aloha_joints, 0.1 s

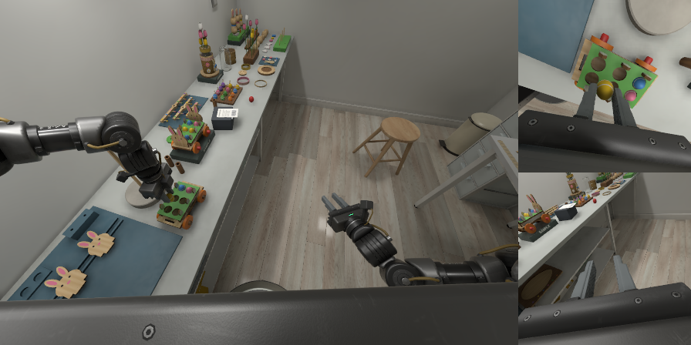R joints 24 55 -97 123 62 -29 -149, 442 -262 148, 91 25 -34, 26 -96 0, 30. L joints 84 44 -106 106 -72 -9 55, 471 309 149, -1 0 -100, 99 -13 -1, 26. Torso joints 813. Base. Camera 123 -3 750, 59 -2 -81, -3 -100 0
[1.468, 0.760, -1.847, 1.853, -1.262, -0.162, 0.952, 0.23, 0.418, 0.968, -1.695, 2.154, 1.081, -0.509, -2.602, 0.27, 0.813, 0.000, 0.000, 0.000]

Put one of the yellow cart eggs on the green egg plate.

[1.426, 0.673, -1.854, 1.750, -1.221, -0.181, 0.864, 0.13, 0.417, 0.967, -1.694, 2.159, 1.084, -0.511, -2.609, 0.27, 0.813, 0.000, 0.000, 0.000]
